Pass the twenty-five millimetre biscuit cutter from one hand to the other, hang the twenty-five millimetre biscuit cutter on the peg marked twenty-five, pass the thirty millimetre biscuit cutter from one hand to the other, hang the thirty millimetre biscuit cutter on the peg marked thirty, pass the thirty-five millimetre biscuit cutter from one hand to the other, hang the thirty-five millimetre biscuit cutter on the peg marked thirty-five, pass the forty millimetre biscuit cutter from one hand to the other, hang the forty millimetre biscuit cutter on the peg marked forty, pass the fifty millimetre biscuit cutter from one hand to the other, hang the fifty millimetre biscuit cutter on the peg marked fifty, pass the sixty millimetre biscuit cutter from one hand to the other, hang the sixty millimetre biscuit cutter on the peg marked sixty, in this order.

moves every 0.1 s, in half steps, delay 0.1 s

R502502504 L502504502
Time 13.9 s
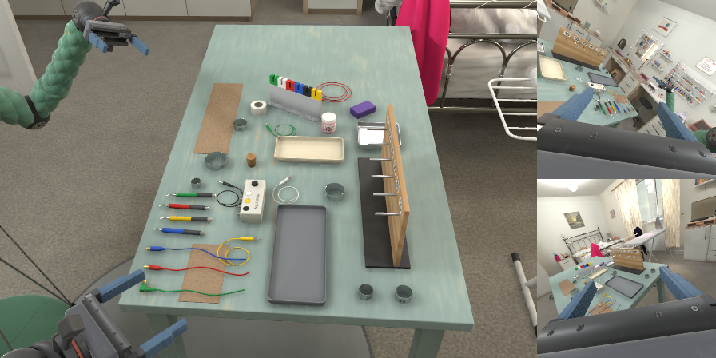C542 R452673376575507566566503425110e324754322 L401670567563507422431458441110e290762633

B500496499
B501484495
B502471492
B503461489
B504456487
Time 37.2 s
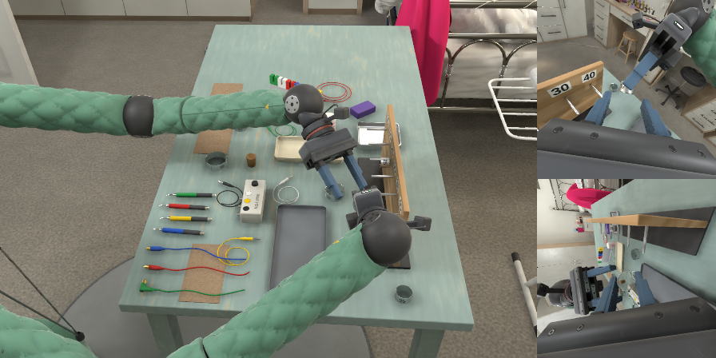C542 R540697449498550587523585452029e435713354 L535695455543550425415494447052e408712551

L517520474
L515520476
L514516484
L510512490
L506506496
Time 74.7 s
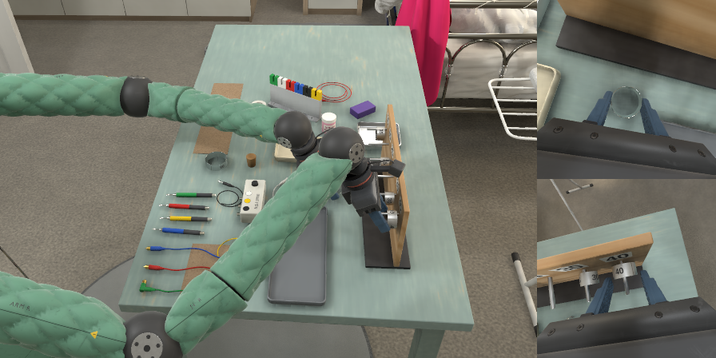C542 R552714455546589497493500400048e443707375 L532738505549587498496500400049e401709571

R469470525510478494500 L492450498488500504500
R485480528514472492500 L496454496482500508500
R495484530516470492500 L504466496478502510500
R497484532516468492500 L508474492476502509500
R495484532514468492500 L508480492474500509500
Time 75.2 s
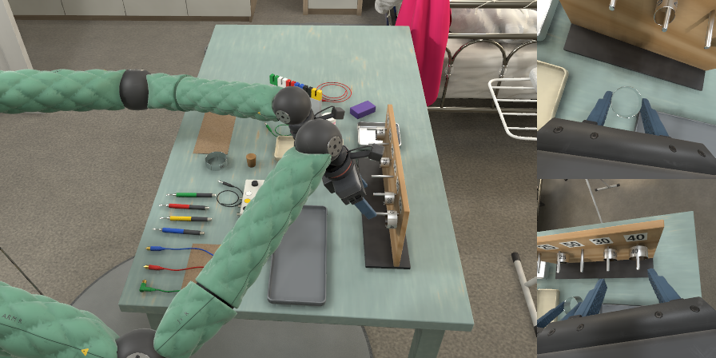C542 R544705461551585516514510402072e441709368 L530725504544589487496488401049e402705572

R493482532514468492500 L506480492474500509500
R493484532516468492500 L506478492476502509500
R495486530516470492500 L508478494476502509500
R495490528516468492500 L508480492476502511500
R493492530516468490500 L508480494476500511500
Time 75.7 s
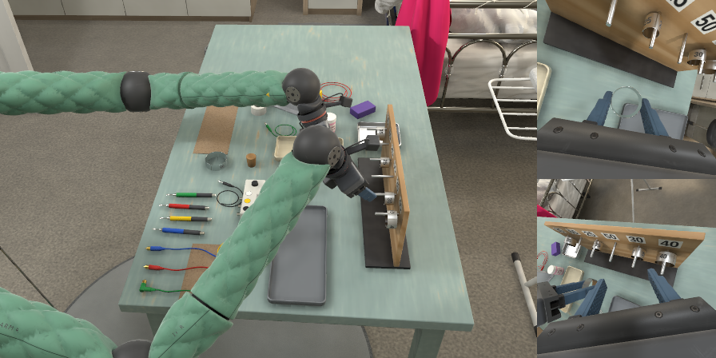C542 R542700469548577542544521413072e439713365 L532718501536587466497465406049e403705570

R493494530516470490500 L508478494476500509500
R491496530514468492500 L506478494476502509500
R491498530514468492500 L506478494476502509500
R491502530516470492500e490526504 L508476494474500509500
R489504528516470492500 L508478492476500511500
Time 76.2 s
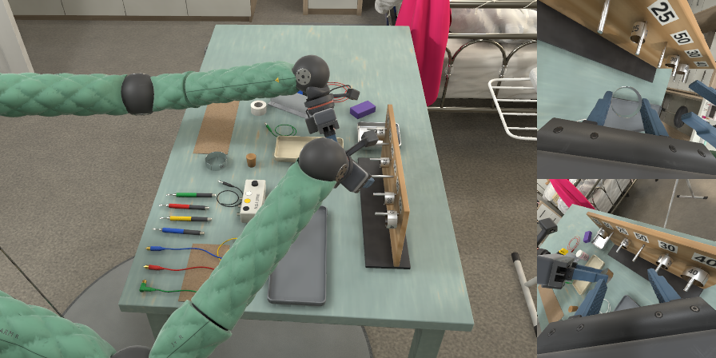C542 R539697476538565566570526434072e437717365 L533711498528580447500445417049e405705566

R489506530516468490500 L508478492476500511500
R491506528514468490500 L508476494476502509500
R489508528514468492500 L508478496476502509500
R491504526514472492500 L508482496480500508500
R491506524512474494500 L506486496484500506500
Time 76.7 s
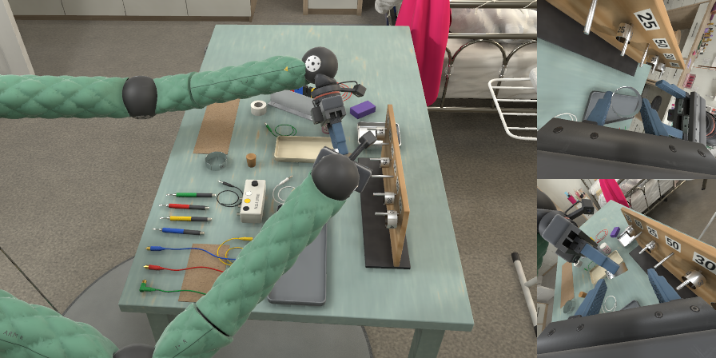C542 R536698483520552583588527461072e435723370 L535704496521568430505427431049e408704561

R492506516510480496500 L504490498488500504500
R494504514508486496500 L504492500490500502500
R498504508504492498500 L504498502494500502500
L504502502
hold
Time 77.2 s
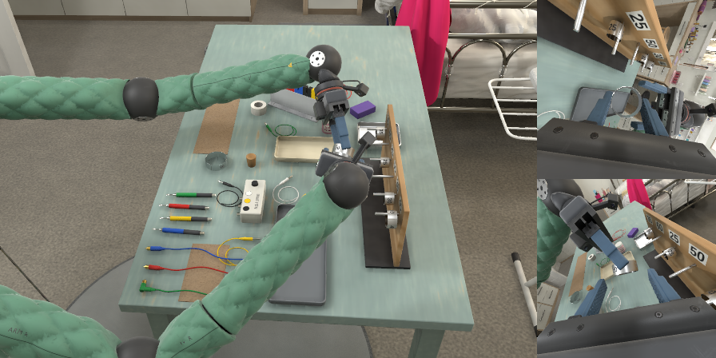C542 R533698487508544590594525479072e435725375 L535700495518561423508421440049e408703558

hold
L502504502
hold
hold
hold
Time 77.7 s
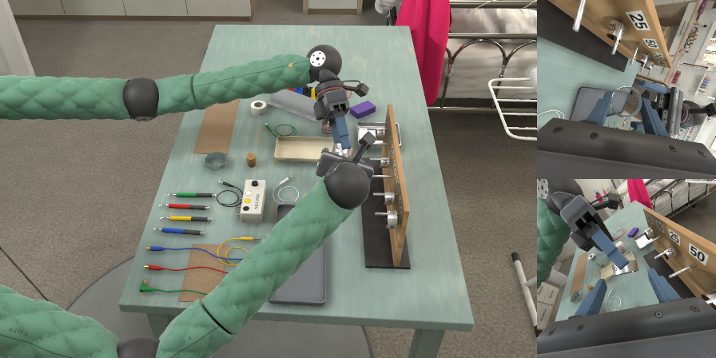C542 R533698487508544589594525479072e435725375 L535700495518561423508421440049e408703558

hold
R504512518
R505518532
R505520534
R505518530
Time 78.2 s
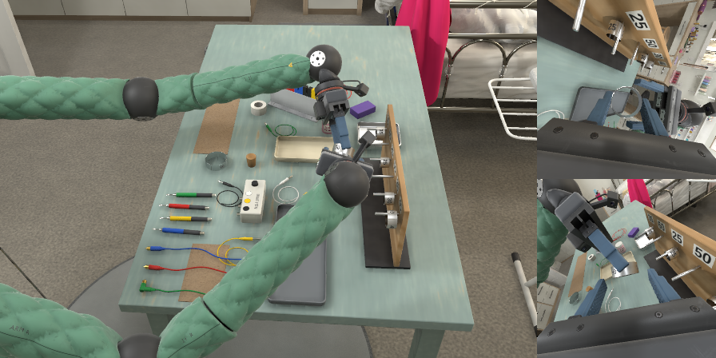C542 R534700491508544589594526479072e436726377 L535700495519561423508421439049e408703558

R505514526
R504512518
R502508510
hold
hold
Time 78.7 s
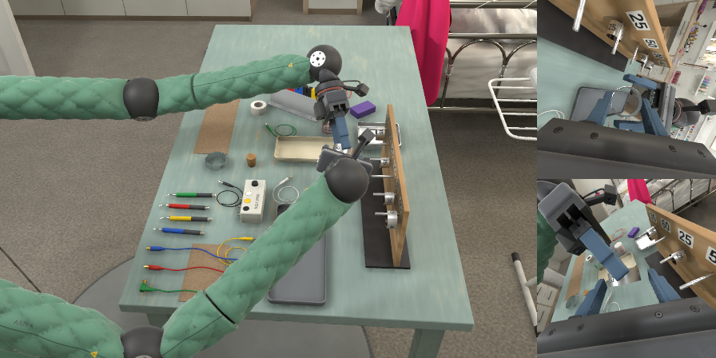C542 R534702496508544589594526479072e436726381 L535700495518561423508421439049e409703558

R502504502500500500468
hold
hold
hold
hold
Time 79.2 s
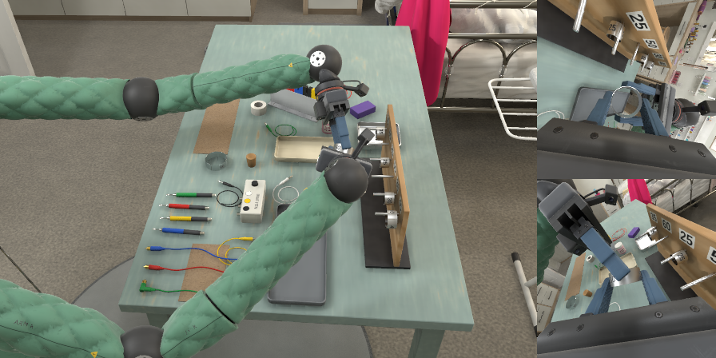C542 R534702496508544590594525479049e436726381 L535700495519561423508421440049e408703558

hold
hold
L502504502500500500523
hold
hold
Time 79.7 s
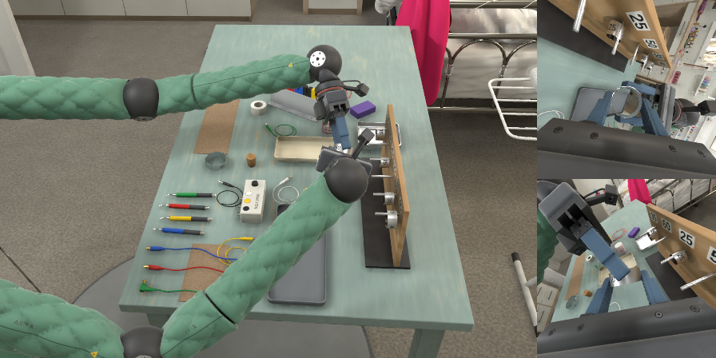C542 R534702496508544590594525479049e436726381 L535700495519561423508421439049e408703558

hold
R502502500 L502500508
R502498488498502500500 L498490520
R504496480496506502500 L491482534e491502528
R508502486492516504500 L475480549504500500500e477510547
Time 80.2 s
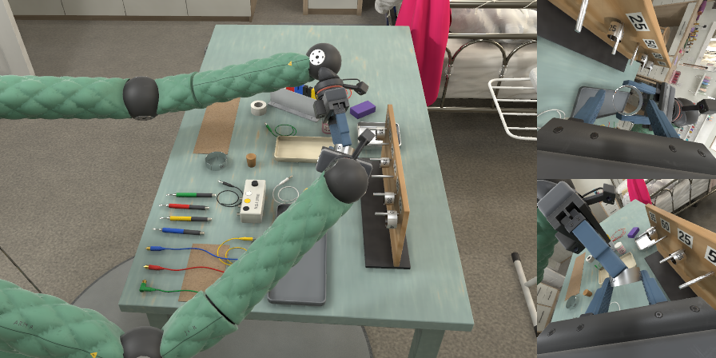C542 R534702495509544589594525478049e436726380 L535699497519561423508421439072e408703560

R510508496488524506500 L459490555512498498510
R510512502486530508500e500494478 L441512547518498496500
R512514500484532510500 L427530538522496496500
R514516496484534510500 L421538534526496495500
R514514496484532508500 L423536532524496495500
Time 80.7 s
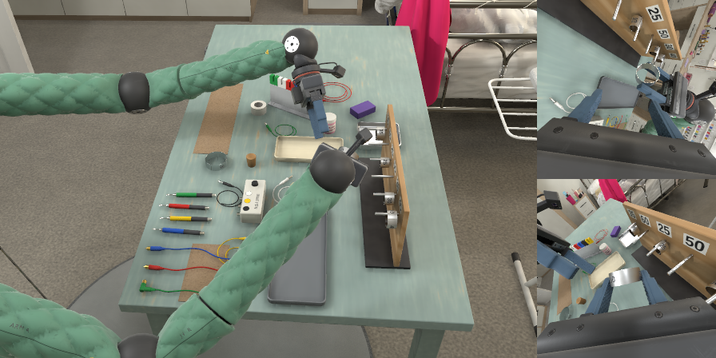C542 R536703492525555580585528454049e436724375 L521698509523570432507429430082e398709576

R512516496484532508500 L423538532524496497500
R512516496484532508500 L423538534526496497500e442518569
R512516496484532510500 L423538532526498495500e441516565
R510514496484534510500 L421536534526498495500
R510514494484534508500 L423536534524496495500
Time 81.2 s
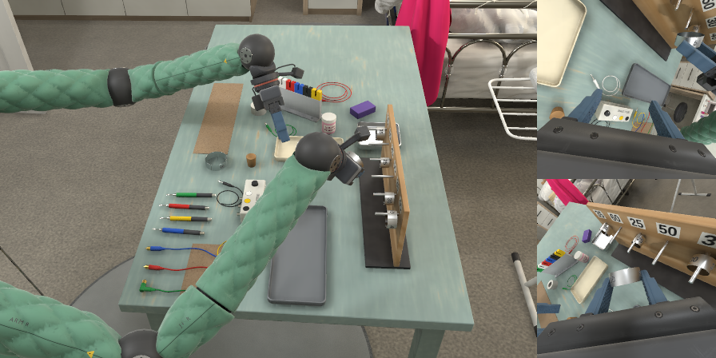C542 R539706490542568560563526427049e438719375 L499707517529583452508448415082e383716595

R510514494484532508500 L423534532524496495500
R510514494484532510500 L423534532526496497500
R510516492484532510500 L423536534526496497500
R510514492484532508500 L423536534524496495500
R508514494484532510500 L423534532524496495500
